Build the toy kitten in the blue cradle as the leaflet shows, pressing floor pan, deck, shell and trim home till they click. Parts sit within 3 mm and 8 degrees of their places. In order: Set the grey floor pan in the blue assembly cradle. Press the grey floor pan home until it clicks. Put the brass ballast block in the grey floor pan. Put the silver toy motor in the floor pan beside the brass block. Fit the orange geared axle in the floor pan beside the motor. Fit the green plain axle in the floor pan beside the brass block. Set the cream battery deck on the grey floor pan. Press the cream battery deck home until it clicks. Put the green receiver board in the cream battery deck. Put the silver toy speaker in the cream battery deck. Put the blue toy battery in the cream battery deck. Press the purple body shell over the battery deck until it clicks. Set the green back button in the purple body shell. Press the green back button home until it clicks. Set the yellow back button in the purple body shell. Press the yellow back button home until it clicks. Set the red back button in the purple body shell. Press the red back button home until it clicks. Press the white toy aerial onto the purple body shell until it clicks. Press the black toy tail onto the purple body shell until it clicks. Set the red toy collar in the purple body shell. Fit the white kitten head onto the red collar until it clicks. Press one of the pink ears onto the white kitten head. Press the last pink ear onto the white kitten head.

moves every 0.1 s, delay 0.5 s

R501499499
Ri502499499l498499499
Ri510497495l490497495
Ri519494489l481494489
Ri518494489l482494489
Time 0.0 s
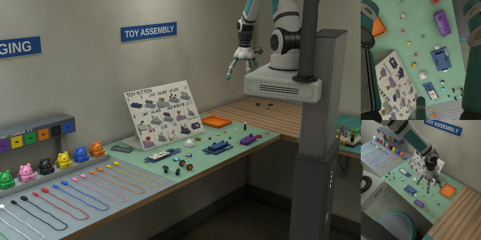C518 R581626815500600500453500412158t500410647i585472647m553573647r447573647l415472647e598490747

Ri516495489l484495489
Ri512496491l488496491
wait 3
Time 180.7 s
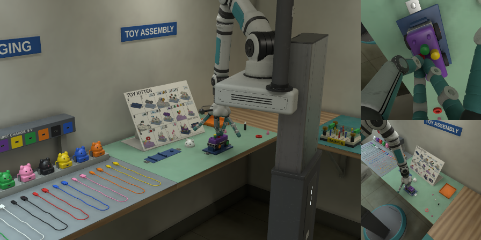C518 R547684763500600500545500589000t500493647i610464632m506505650r493505650l387463629e554522743

R499497495
R499493495i497501502
R500489497t500507496i497501502m492492495r508493494l502500501
R501491499t500506496m493493495r508494495l502500501
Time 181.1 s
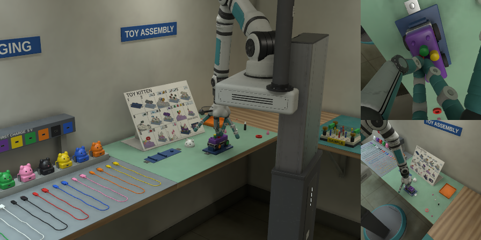C518 R547685764500600501545499589000t500494647i607465634m505505650r493505650l394466635e553522743

Rt500507496i498501502m492493495r508493495l502501502
Rt500508495i497501502m492492494r509493494l503501502
Rt500507497i494502504m493495497r508495496l506502504
Rt500504498i497501502m495497498r506497497l502501501
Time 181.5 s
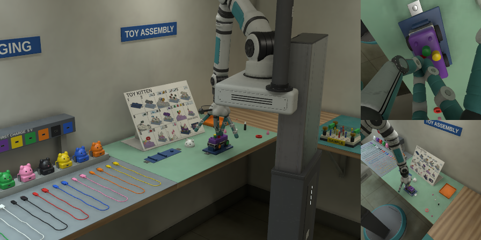C518 R546683762500600500544500590000t500494647i602467638m505504650r493504650l398467638e553521742

Ri500499500m495498498
Rt500503497i503499498l497499498
R501500500i503499498l497499498
Ri503499498l497499498
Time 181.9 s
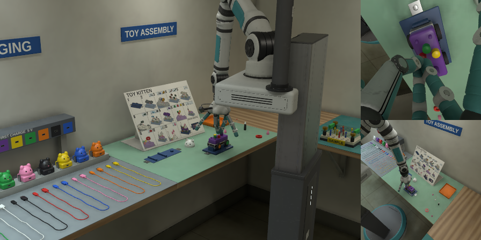C518 R546681762500600500545500589000t500493647i599468640m505503650r493503650l401468640e554519741

hold
hold
R502493503t500501499i502499498m497500499r504498498l498499499
R505488509t500492500i506498495m503508500r498506499l494498496
R511490523500498500500t500482500i510497492m510517499r491516499l490497492
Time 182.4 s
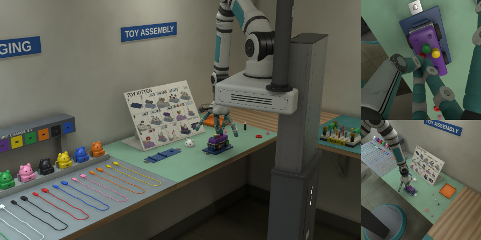C518 R546681762500600500545500590000t500492647i599468640m505503650r493504650l401468640e554519741

R517495537500497500500t500480500i510497492m509516496r488520499l490497492
R522496549500496500500t500486500m511517498r491515498
R525497554500495500500t500494500i504499497m507510499r496508498
R525498556500493500500t500499500m504506500
R524499555501491500500
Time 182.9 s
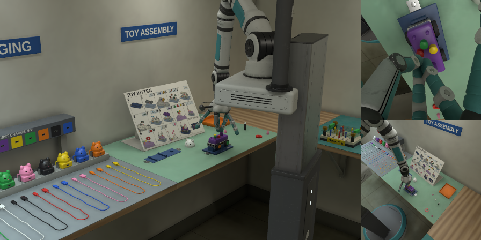C518 R547679764500600500545500590001t500490646i602467638m506504650r492504649l397467637e555517741

R523499556501490500500m500501500
R523500556501489500500t500501500m499500500r501500500
R522502556501490499500
R521502555501491499500
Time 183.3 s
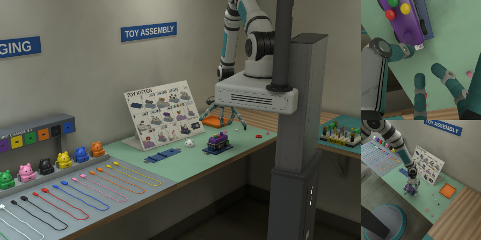C518 R556677784500600499539501592039t500471646i612464630m516521647r483521647l388464630e564521745

R519501551501491500500
R517501543501492500500
R510506525501495500500
R504511509501498500500
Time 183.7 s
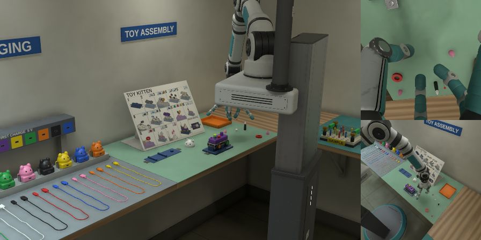C518 R567677809499600499525501597041t500472646i613463629m517523647r483522646l387464629e572530752

R501508501
hold
hold
hold
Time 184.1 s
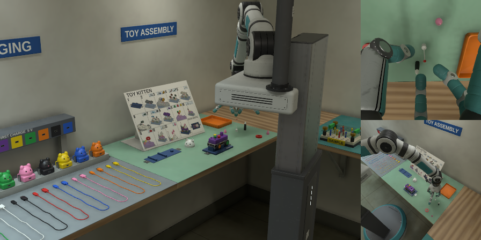C518 R576679831500600499512501599039t500472646i613464629m516523647r484522646l387464629e577545757

hold
R500499499
hold
hold
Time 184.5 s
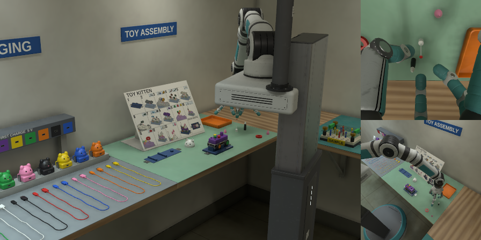C518 R577682833500600500510500600039t500472646i613464629m516523647r484522646l387464629e578550758

hold
R500506499t500503500m498497500r502498500
R500515499t500505500m497495500r503497500
R500523498r503496500
R501526499t500505500m497495500r502496500
R501528499t500505500m497495500r502496500
R501528499t500505500m497495500r503496500
R500524499t500505500m496495499r503496500
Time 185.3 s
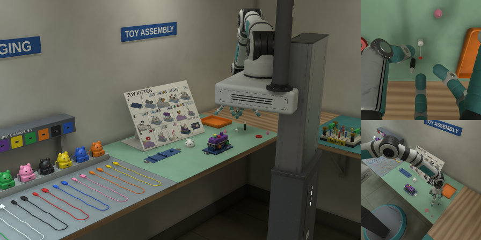C518 R577684834500600500510500600037t500474646i613464629m515522647r485521646l387464629e577551758

R500518499t500505500m496495499r503496500
R500509499t500505500m496496500r503496500
Rt500505500m497496500r503496500
Rt500505500m497496500r503496500
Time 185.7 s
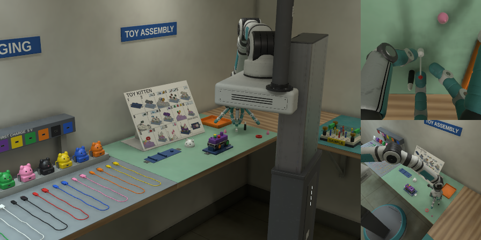C518 R577696834500600500510500600025t500480646i613464629m512516647r487517647l387464629e577561760

Rt500505500m497495500r503496500
Rt500502499m499498499r501498499
Rt500505496i499500501m497496496r503496496l501500501
R501498499t500508494i496501504m495494494r505494495l504501504
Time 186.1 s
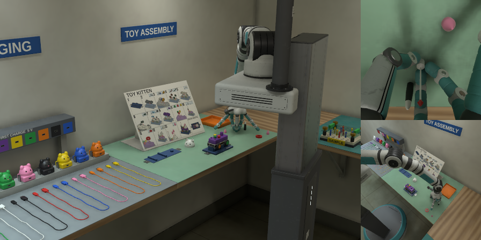C518 R577703834500600500510500600013t500486647i613464629m508511647r491512647l387464629e577570760

R501492499t500509494i493502506m495493494r505494495l506502506
R500483496500499500500i493502506m495494496l507502506
R495473486500498500500i494502505l507502506
R489467474500497500500t500508496i494502505l506502505
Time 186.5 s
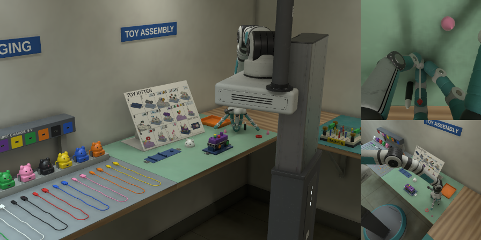C518 R577703834500600500510500600009t500488648i613464629m507509648r492511648l387464629e577569760

R483466462500495500500i494502505l504501503
R479469454500494500500
R474474450499492500500
R471479449499491500500
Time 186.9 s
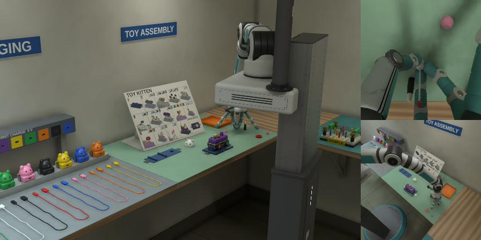C518 R577699833500600500509500600008t500489646i606465635m506509646r492510646l394466636e577566760

R470485448499489500500
R471489446499487500500
R472492445499487500500
R472494445500487500500
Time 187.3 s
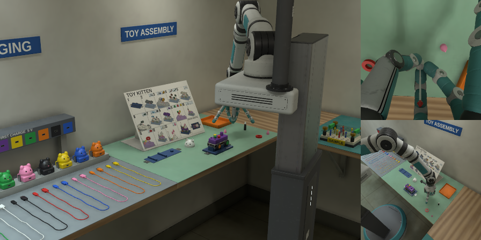C518 R568685816500600501501499600008t500489646i600467640m506509646r492510646l399467639e573542756

R471496445500488500500
R472497446499489501500
R475498451499490501500
R480499458499490500500
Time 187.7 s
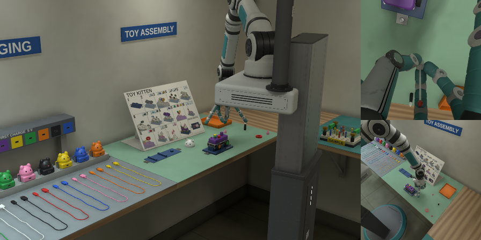C518 R555679794500600500484500599008t500489646i600468640m506509646r492510646l399467639e565527749

R489506473499493500500
R496511489
R500509498
hold
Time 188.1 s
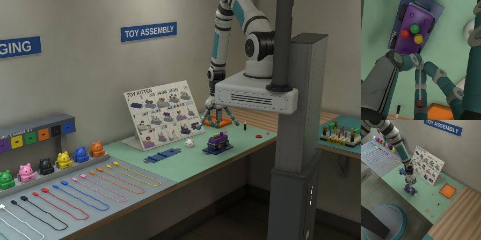C518 R542678771500600500466500594008t500489646i600468640m506509646r492510646l399467639e554519741

hold
hold
R501500499
R500502499
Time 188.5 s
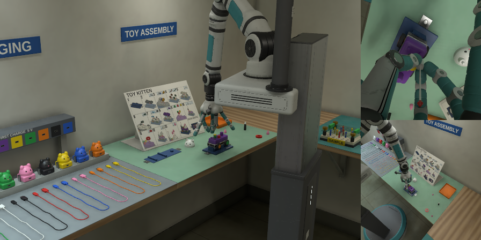C518 R537681761500600500459500591008t500489646i600468640m506509646r492510646l399467639e548519739

R500506499
R500509499
R501511499
R501510499
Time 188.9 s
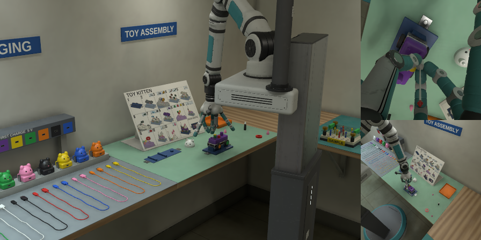C518 R537681762500600500459501591008t500489646i600468640m506509646r492510646l399467639e548520739

R501506499
hold
hold
Rt500512493i501500499m493491494r507492495
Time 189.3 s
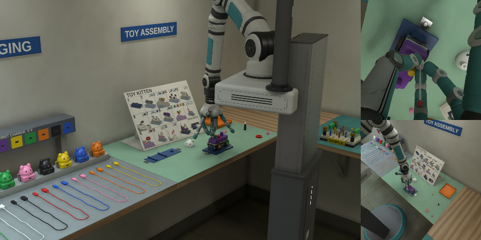C518 R537684761500600499459501591008t500489646i600468640m506509646r492510646l399467639e547522740

Rt500522484i502499498m487482486r513484487l499500499
R501502499t500532472i501500499m482474475r519475476
R501504499t500533470i497501502m481473473r520474474
R501506500t500532471i495502503m482474474r519473474l499500499
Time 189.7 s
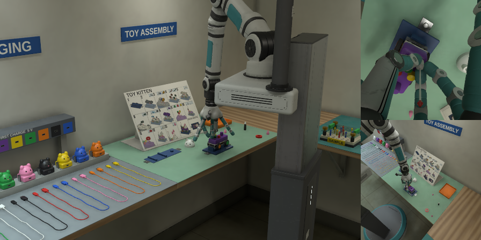C518 R537687761500600499459501591008t500489646i600468640m506509646r492510646l399467639e546524742

R501507500t500531472i495502503
Ri496501502m482475475r518473475
R501506500500500500500t500532472i496501502l497499498
R501504500
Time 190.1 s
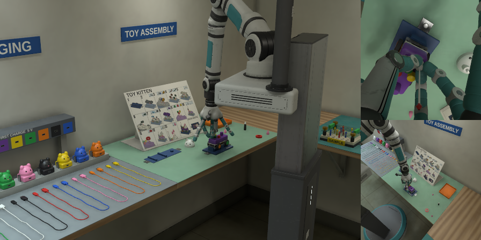C518 R537687761500600500459500591005t500491645i601467639m505508646r493511646l401468641e546525742

R502502500i496501502
R502502500
hold
Ri498501501
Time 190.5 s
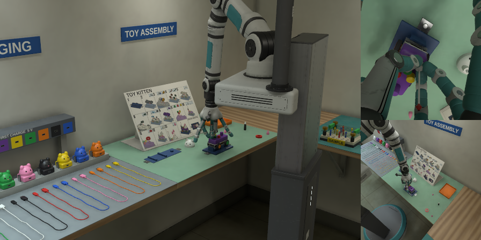C518 R537688761500600500459500591004t500491645i595469642m505507645r494510645l404469643e546526742

hold
Rt500526480m486480482r514479482l498499499
R501501500t500509494i501500500m495493495r505492495l499500500
R501500500t500499500m500501500r500500501
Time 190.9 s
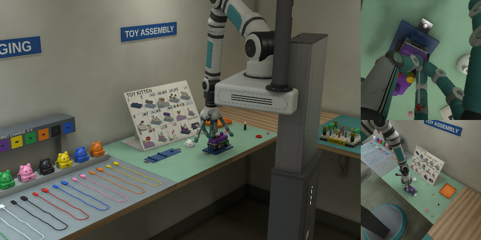C518 R537688761500600500459500591004t500491645i591470644m505507645r494510645l403469642e546525742

R502500500r500501500l501500501
R502500499t500500499m500500499
R501500499m500500499r499501499
Rt500499499i501499499m501501499r499501499l498500499
R501495499
R501489499m500501500r499501500
R501480499
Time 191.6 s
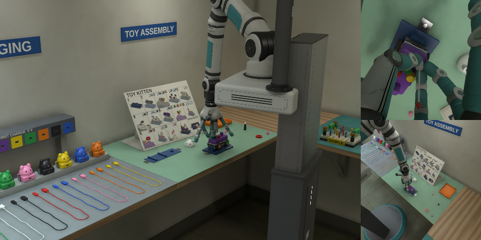C518 R537687762500600500459500591008t500488645i591471645m507509646r493511646l403469642e546525742

R501472500t500499501i508498495m501502501r499500501l495498496
R500466500t500498502i513496492m502503501l494498495
R501466499t500498502i514496491r499500501l490496492
R500473499t500498501i512496491l490496492
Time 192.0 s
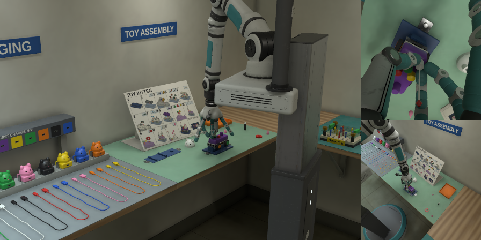C518 R537686761500600500459500591011t500487645i592470644m508510645r492513645l401468641e546525742

R500482499i509497493l492497494
R501491499
Ri503499497l496499496
R501500500i501500499
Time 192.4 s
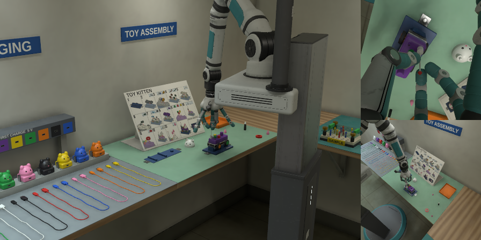C518 R537674762500600500459500591014t500485646i601467639m509512646r491513646l399468639e549515736

Ri503499497
Rl498499498
hold
hold
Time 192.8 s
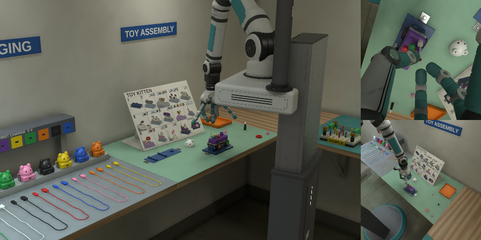C518 R537667761500600500459500591017t500484646i611464631m509513646r491513647l391465633e551508731

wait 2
R503495503t500496500m502503500r497503500
R506491509t500492500m504506500r495506500
R513492522500502500500
R520496533500503500500
R526501542
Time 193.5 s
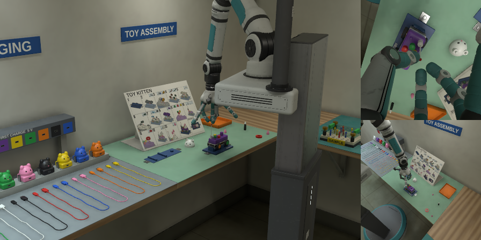C518 R537668761500600500459500591017t500484646i612464630m510513646r491513647l387463629e551509731

R531503547
R534504548501498500500
R534503548501497500500
R533502548
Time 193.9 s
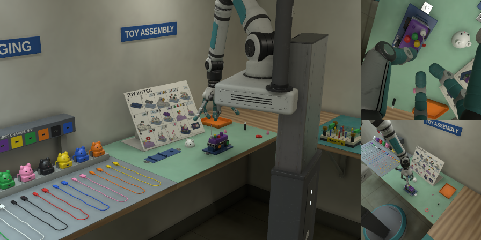C518 R541665768500600500461500592029t500477646i612464630m513518646r487518646l387463629e554508732

R532502548500499500500
R531506547501498500500
R531511546501498499500
R530517545501497499500
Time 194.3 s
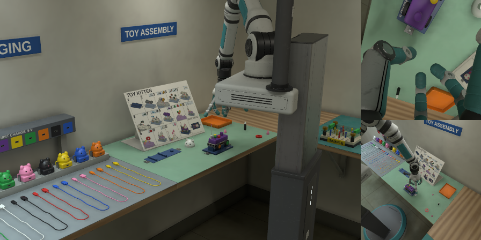C518 R554667788500600500460500592032t500476646i612464630m514519646r486519647l387463629e563513740

R530521544501496500500
R530522543501496500500
R529522542501496500500
R525521538501495500500
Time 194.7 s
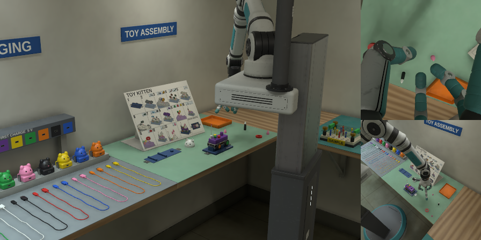C518 R569669809499600499457500590032t500476646i612464630m514519646r486519647l387463629e572523748

R519519532501495500500
R511517519501497499500
R504514507
R500507501501499500500
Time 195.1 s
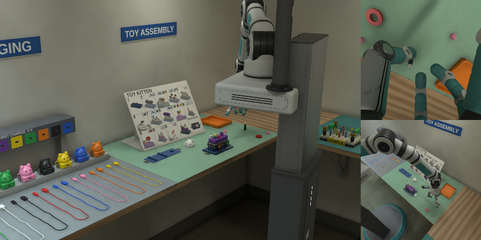C518 R582679829500600499452501588032t500476646i612464630m514519646r486519647l387463629e580541756

hold
R500499499
hold
hold
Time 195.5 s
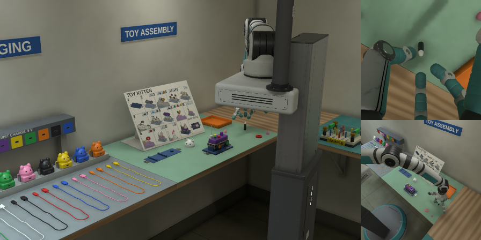C518 R590687840500600499447501585032t500476646i612464630m513519646r486519647l387463629e584561760

hold
hold
R499498498
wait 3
R501504499t500503500i501500499m499498500r502497500
